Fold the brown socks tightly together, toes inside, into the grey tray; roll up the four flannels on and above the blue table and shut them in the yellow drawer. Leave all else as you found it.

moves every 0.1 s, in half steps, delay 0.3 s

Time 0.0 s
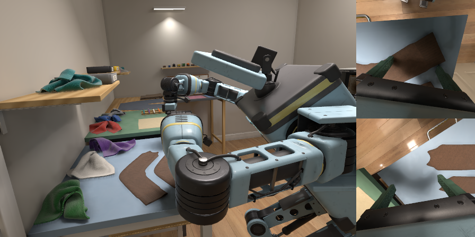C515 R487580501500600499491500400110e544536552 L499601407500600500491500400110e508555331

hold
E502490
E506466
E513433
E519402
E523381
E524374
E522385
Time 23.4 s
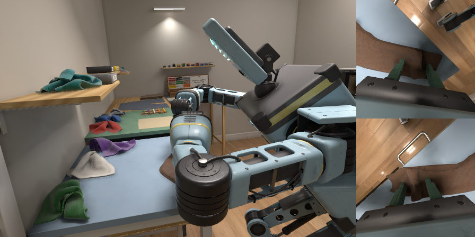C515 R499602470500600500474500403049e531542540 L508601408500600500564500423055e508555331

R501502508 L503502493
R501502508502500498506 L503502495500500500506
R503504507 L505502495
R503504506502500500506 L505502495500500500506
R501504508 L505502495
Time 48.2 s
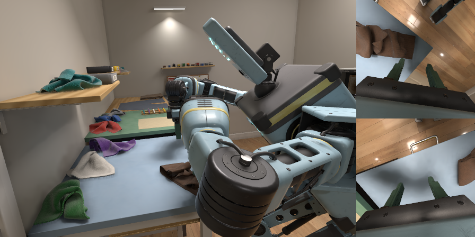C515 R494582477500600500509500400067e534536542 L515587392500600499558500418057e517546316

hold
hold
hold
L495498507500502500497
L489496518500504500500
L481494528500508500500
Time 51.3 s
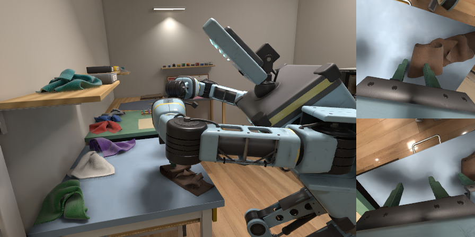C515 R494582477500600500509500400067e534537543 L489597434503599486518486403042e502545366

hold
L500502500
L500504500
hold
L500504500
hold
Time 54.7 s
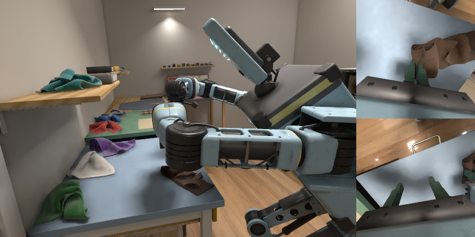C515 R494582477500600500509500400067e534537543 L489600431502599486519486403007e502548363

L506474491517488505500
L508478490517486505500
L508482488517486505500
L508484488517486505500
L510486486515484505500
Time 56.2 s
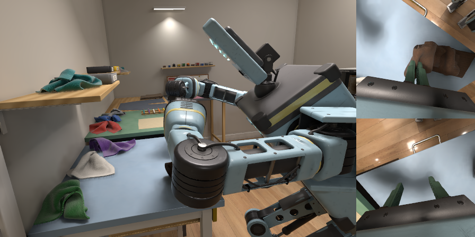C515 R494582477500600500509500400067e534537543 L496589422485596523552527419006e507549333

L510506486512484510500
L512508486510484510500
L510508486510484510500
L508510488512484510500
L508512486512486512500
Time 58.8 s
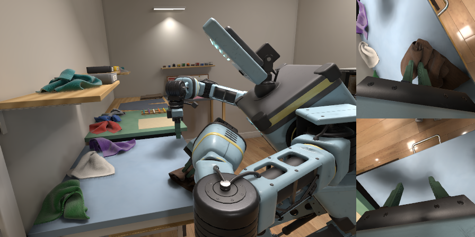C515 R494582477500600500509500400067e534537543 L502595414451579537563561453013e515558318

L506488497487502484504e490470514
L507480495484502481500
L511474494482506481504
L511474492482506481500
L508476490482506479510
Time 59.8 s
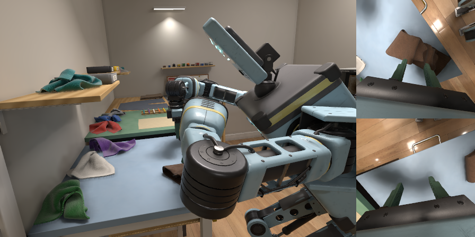C515 R494582477500600500509500400067e534537543 L505587411478596517571527435051e511546325

L503488481484512483504
L503492483487510486500
L502496487490508490500
L500498492
L502500498498500498500
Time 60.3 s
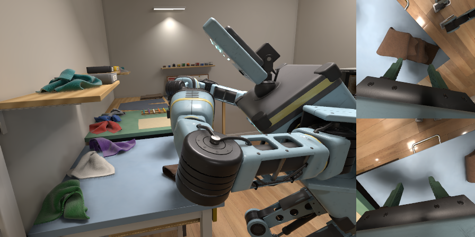C515 R494582477500600500509500400067e534537543 L506582406497600504566505425066e510543328

hold
hold
L494500509500502500500
L489500518498506500497
L485502527498508498500
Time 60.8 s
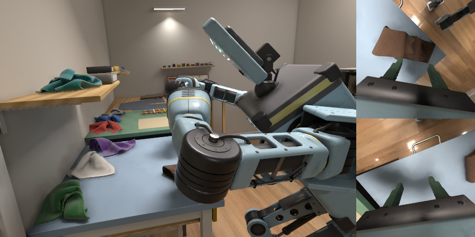C515 R494582477500600500509500400067e534537543 L506582405500600500564500423066e510543329

L482502534498510498500
L481504538496510499500e486490543
L479504539496512499497
L479504539496514499500
L481506538498514498497e490492545
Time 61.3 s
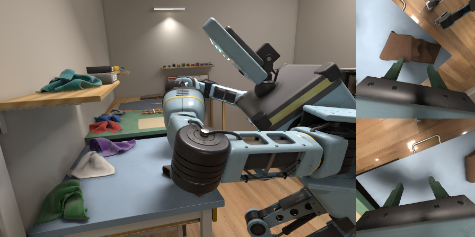C515 R494582477500600500509500400067e534537543 L503583411501600498559497419063e507543335

L481508538496514499500e492492542
L480508536496514499497e492498544
L480512534495516497500e493504546
L482516532495520497497e494502544
L486518525493520497500e498492533
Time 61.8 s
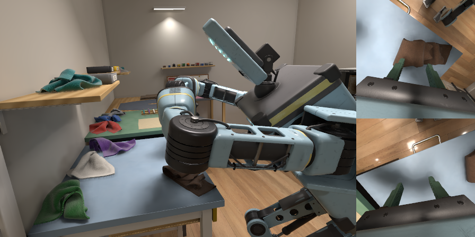C515 R494582477500600500509500400067e534537543 L497584423503600493547492412054e503540351

L491520516494518499500e501486524
L496526509496514499500e500496512
L498534502498510498500e498512509
L498540500e498518498
L500540500
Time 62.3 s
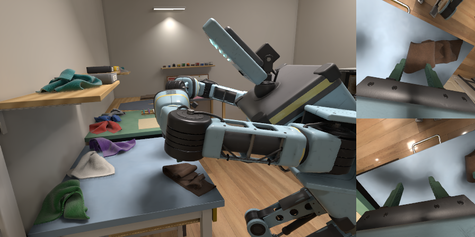C515 R494582477500600500509500400067e534537543 L493589429504599487532487406051e503539359

L500534500
L500524502
L500514500
hold
hold
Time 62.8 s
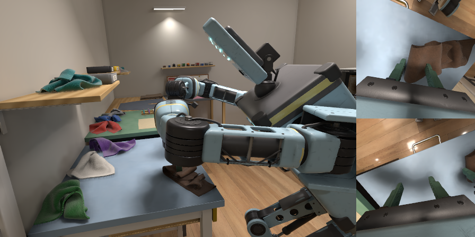C515 R494582477500600500509500400067e534537543 L493599429504599487529486405051e502543359

hold
L500502500
L500504500
L500506500
L500506500
L500506500
hold
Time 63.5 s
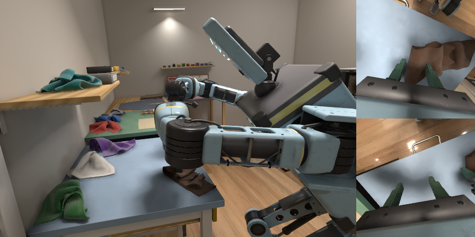C515 R494582477500600500509500400067e534537543 L493600429504599487529486405051e502544359

L500506500
hold
L500506498500500500491
L501504496
L501504496502500500488
hold
L502506498500500500490
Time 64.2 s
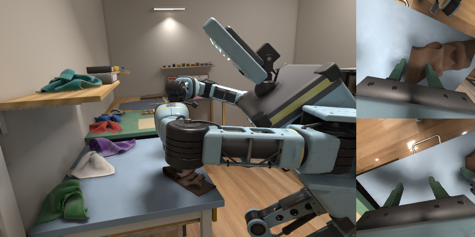C515 R494582477500600500509500400067e534537543 L493601429504599486529486405047e502545360

L501506496500500502490
L501506496502500502492
L501506496502500500500
L501508496500500500491
L501506496
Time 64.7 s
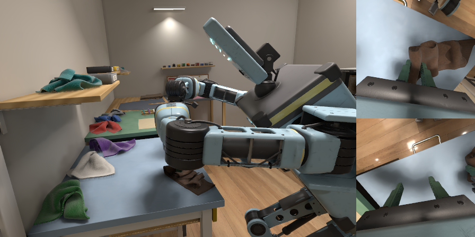C515 R494582477500600500509500400067e534537543 L494601428504599486529486405026e502545359

L501506496500500500493
L501508496502500498493
L503506495502500498495
L503506495500500500495
L501506496500500500495
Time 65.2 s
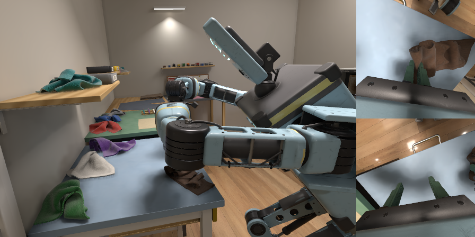C515 R494582477500600500509500400067e534537543 L494600427503599486529486405010e502545357

hold
L502508498
hold
hold
L502506498
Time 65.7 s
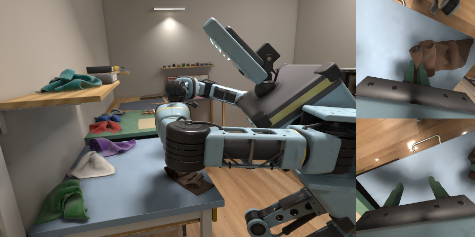C515 R494582477500600500509500400067e534537543 L494600426504599487530487405010e502545356

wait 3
L497502505500500498500
L492498512501500496500
L486496521501498494500
L479494528503496493500
L476494533
L476494533
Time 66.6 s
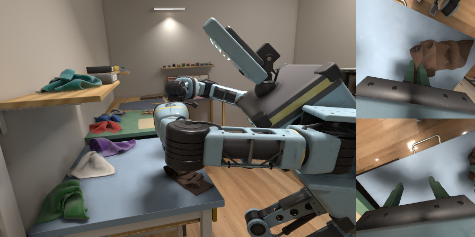C515 R494582477500600500509500400067e534537543 L492599428506599487530486406010e502545359

L478496533
L478498533
L476498533
L476498533
L478500535
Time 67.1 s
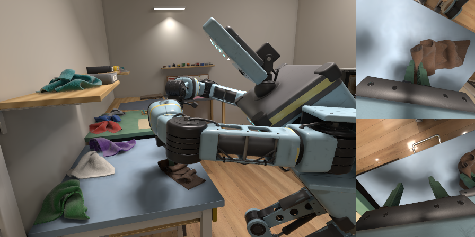C515 R494582477500600500509500400067e534537543 L487598436508599488531486406009e502545367

L478500535500498500500
L478498535
L478496533
L484488523500494502500
L492478514503486504500
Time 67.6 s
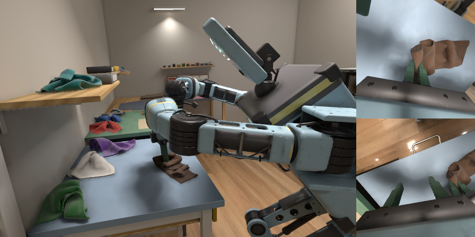C515 R494582478500600500508500400067e534537543 L480598446509599489531486406009e503546379

L502468502505482503500
L509460492509484502500e497476472
L514454489515488501500e496474456
L518452488519488503500
L517470481515486505500
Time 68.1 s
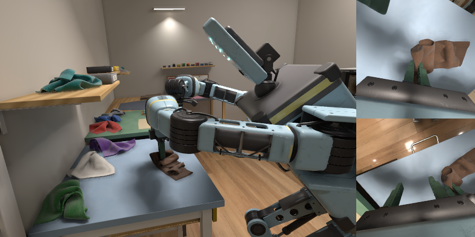C515 R494580477500600497508497400067e535537544 L478595448501600494535494406009e503545380

L516484479516486509500
L516486477518486509500
L516488475518486509500
L516492475516486507500
L516496477516486509500
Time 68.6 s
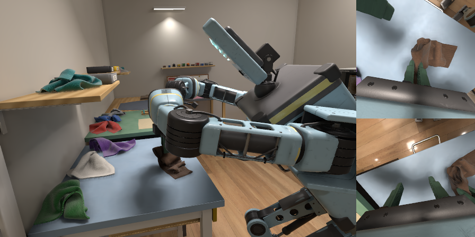C515 R494582477500600500509500400067e534537543 L482587444495599509545510411009e502540366

L516500479516486509500
L516502477516486511500
L516506477516486511500
L516508477516486511500e511508451
L514510479516486511500e512508455
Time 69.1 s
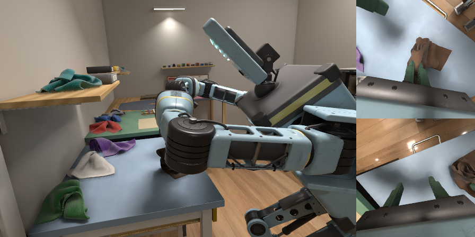C515 R494582477500600500509500400067e534537543 L486585437484596523554528421009e503542350

L512512479514486512500e512510455
L511516482515488513500
L511518482515488515500
L511520484515488513500
L510522486515488513500
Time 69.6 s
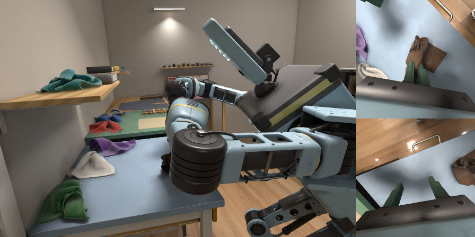C515 R494582477500600500509500400067e534537543 L490588431470589533560545433009e506544337

L508520488512490512500
L506516491508494509500
L503510495505496505500
L500504498
L498500500500500500500
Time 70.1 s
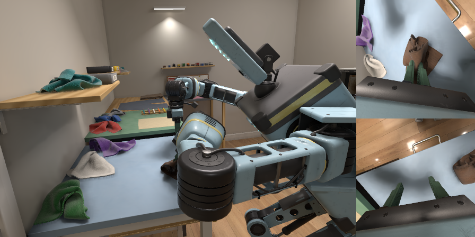C515 R494582477500600500509500400067e534537543 L493594427455580541559560446009e509551328

hold
L500500500
hold
L502502498
L507504493
L510506488
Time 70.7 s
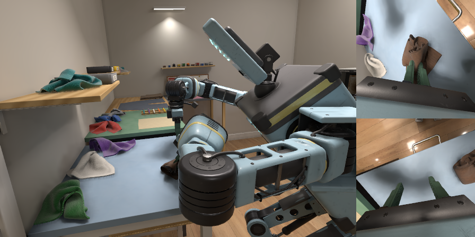C515 R494582477500600500509500400067e534537543 L493594427455579541559561447009e509552328

L513506485
L516506487500500500510
L510504490500500500506
L507500495500500498512e503492495
L507494493497500496500
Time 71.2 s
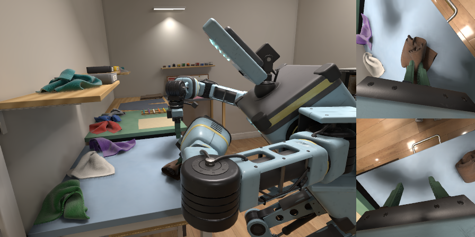C515 R494582477500600500509500400067e534537543 L496595424455579541558561447009e510553326

L512488490497500494504
L517482484494502491500
L515478483492504489508
L512476488490504488500
L507476493487504486511
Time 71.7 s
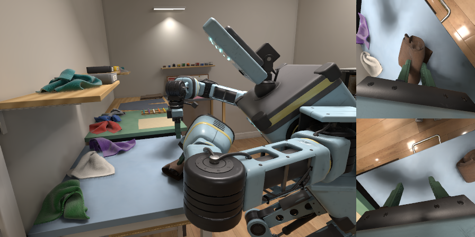C515 R494582477500600500509500400067e534537543 L499594422457581540560558446027e512551324

L504478497485504485500
L502478498483504485510
L502480500483504487500
L502480500483504487511
L502482500483506485500
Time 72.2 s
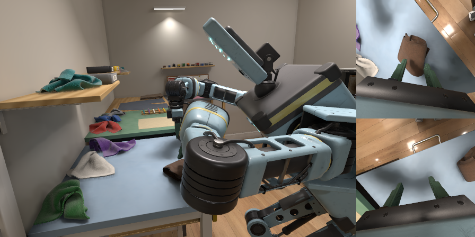C515 R494582477500600500509500400067e534537543 L501588419470590531565543437053e511544325

L502486500483506485511
L500488500485504487500e493480528
L500490500485504487511e493482528
L498490502486506488500e491486530
L496490503486506488511e495486529
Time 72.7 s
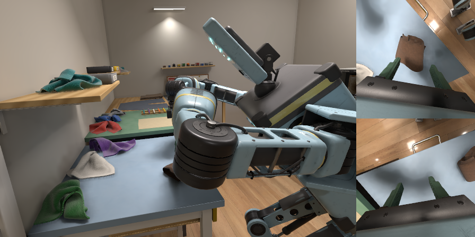C515 R494582477500600500509500400067e534537543 L501583419483597517566524429078e509538332

L494492503487504486500e493490530
L495494505488504488505
L497496505490504490500
L498496502493502493500
hold
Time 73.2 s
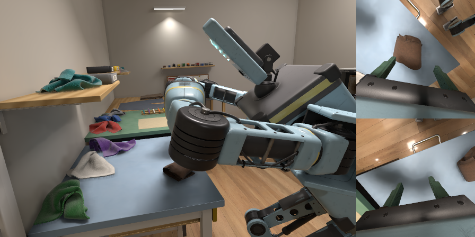C515 R494582477500600500509500400067e534537543 L501580420496600504564506424104e507534340

hold
R501500494499496504503 L497500486500502502500
R501500485498492509511 L496498470500504502503
R501500475496486513500 L497498452500508500500
R502500467497482515508 L497496440500510500500
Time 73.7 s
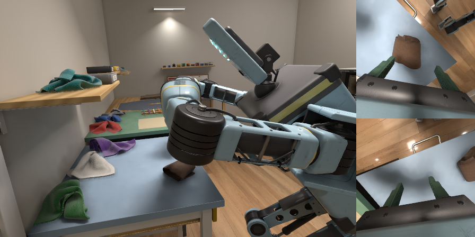C515 R494582477499600500510500400070e534537543 L500580419500600500563500422105e506534343

R503500461495480517500 L497496433500510500500
R504498458496480519508 L498494435500510500500
R504498456496480519500 L497494440500510500500
R501500453494480520506e492496489 L496494438500510500500
R500500449493480518500e491492487 L499496439498510500500
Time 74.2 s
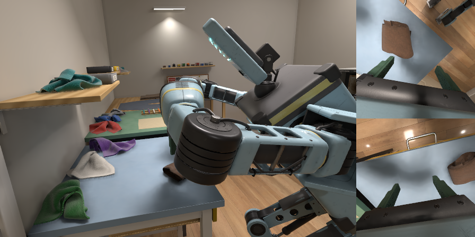C515 R495582469486599495524499403092e534537542 L499579405500600500557500418108e510536331

R502498447493480518500e487498486 L499496443498510500496
R503500442493482518500 L500494445500510500500
R502500435491482516504 L500494445500510500496
R501502431488482514500 L500496449500508500500e530502464
R501504431490484514503 L501496451500508500496e530502466
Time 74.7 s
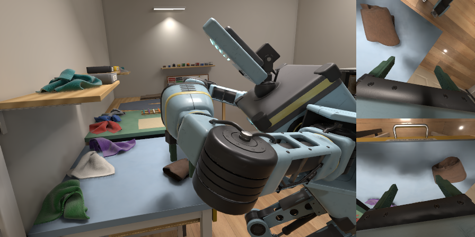C515 R495582455471595486542499409100e531536539 L499577389499600500548501412104e517538317

R501504431491484516500 L501494453498508500500e530502466
R501504433491484516500 L501494453498508500495
R500504437489482516500 L502494455500510500500
R500510445489482516503 L500496457500510498493
R498520460490484514500 L498498460500512500500
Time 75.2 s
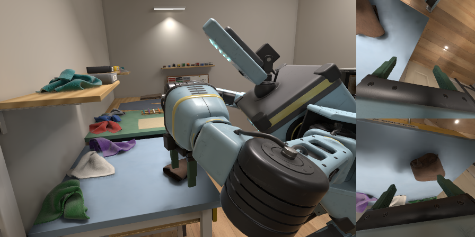C515 R496583436461588472556499417107e525538530 L499576375499600500541500409091e526539306

R497534474494488509500 L497500464500512500495
R495548487497494505500e495528497 L499500472498512500500
R495558493 L498500478498510500500
R495552497 L499500486500508500500
R496538501 L500500492
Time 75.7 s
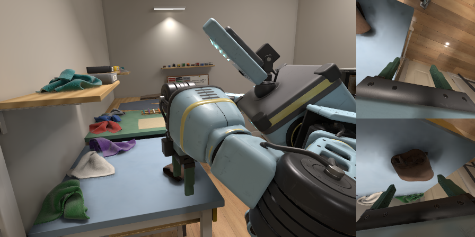C515 R496588425456580460567500426110e521544525 L499575364500600501531501405079e533542299

R498518500 L499500496500502500500
L500500500500502500497
R500500500 L500500500
hold
hold
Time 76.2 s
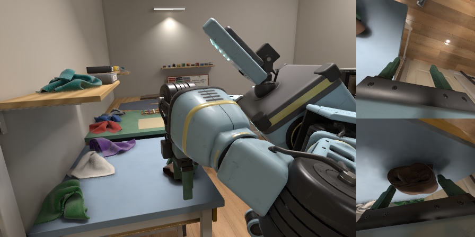C515 R495598424455580459567500426110e520551524 L499575361499600500526501403079e536543297

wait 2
R500502500
R500504500
R500506500
R500506500
R500506500
R500506500
R500506500
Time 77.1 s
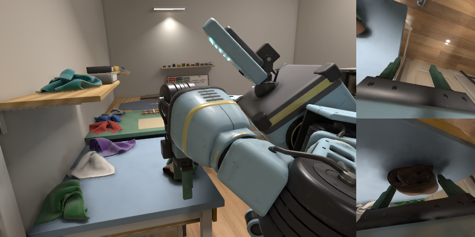C515 R495599424455580459567500426110e520552524 L499575361499600500526501403076e536543297

R500506500
R500506502
R500506502
R500506500
R500500500
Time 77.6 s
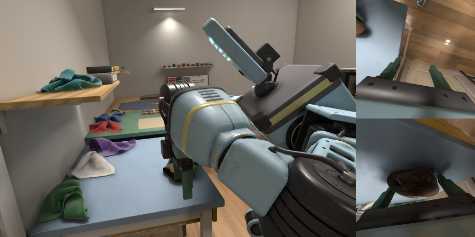C515 R495601424455580459567500426110e520552524 L499575361499600500526501403076e536543297

hold
hold
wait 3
R500500500500500500497
hold
R500500500500500500497
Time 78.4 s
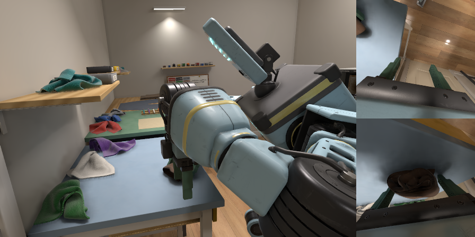C515 R495601424455580459567500426110e520553524 L499575361499600500526501403076e536543297

hold
R498500500500500500497
hold
R500500500500500500497
hold
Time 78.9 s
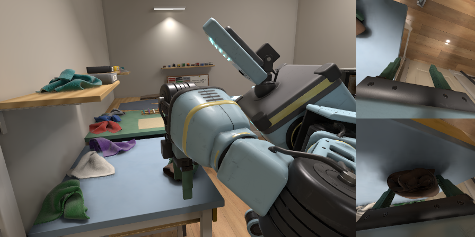C515 R495601424455580459567500426101e520553524 L499575361499600500526501403076e536543297

R500500500500500500497
hold
R500500500500500500497
hold
R500500500500500500497
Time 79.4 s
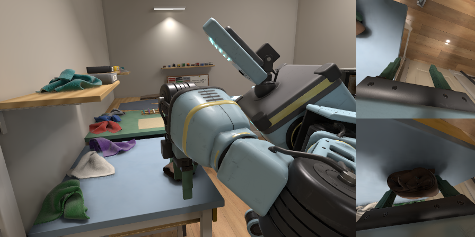C515 R495601425455580459567500426095e520553524 L499575361499600500526501403076e536543297

hold
R500500500500500500497
hold
hold
hold
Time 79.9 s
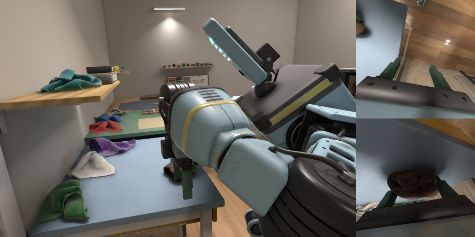C515 R494601425455580459567500426089e520553524 L499575361499600500526501403076e536543297

R500500500500500500497
hold
R500500500500500500497
hold
R500500500500500500497
hold
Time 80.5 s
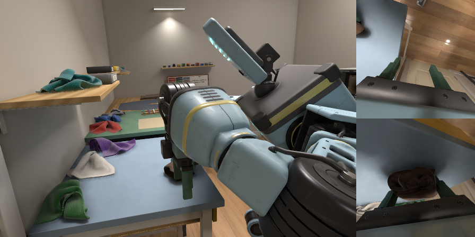C515 R494601425455580459567500426083e520553524 L499575361499600500526501403076e536543297

R500500500500500500497
hold
hold
hold
R500500500500500500497
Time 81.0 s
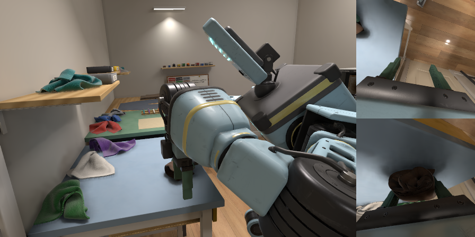C515 R494601425455580459567500426074e520553524 L499575361499600500526501403076e536543297

hold
R500500500500500500497
hold
R500500500500500500497
hold
R500500500500500500497
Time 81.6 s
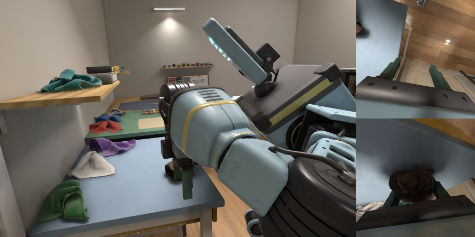C515 R494601425455580459567500426069e520553524 L499575361499600500526501403076e536543297

hold
hold
hold
R500500500500500500497
hold
R500500500500500500497
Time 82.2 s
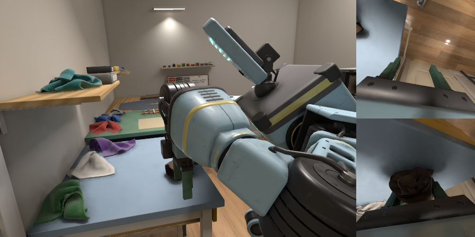C515 R494601425455580459567500426063e520553524 L499575361499600500526501403076e536543297

hold
R500500500500500500497
hold
R500500500500500500497
hold
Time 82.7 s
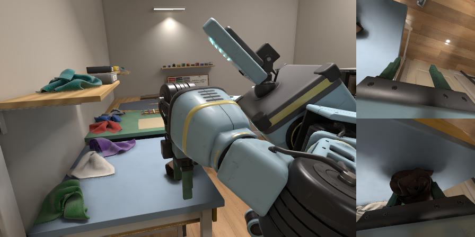C515 R494601425455580459567500426057e520553524 L499575361499600500526501403076e536543297

hold
hold
R500500500500500500497
hold
R500500500500500500497
hold
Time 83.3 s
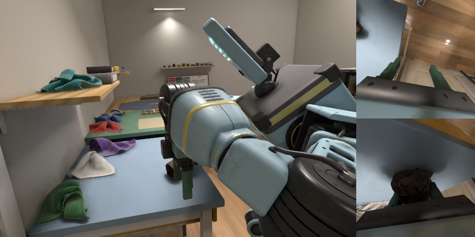C515 R494601425455580459567500426049e520553524 L499575361499600500526501403076e536543297

R500502500500500500497
hold
R500500500500500500497
hold
hold
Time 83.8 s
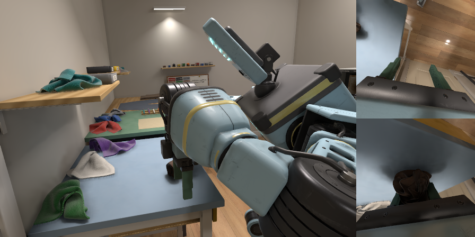C515 R494601425455580459567500426044e520553524 L499575361499600500526501403076e536543297

hold
R500500500500500500497
hold
R500502500500500500497
hold
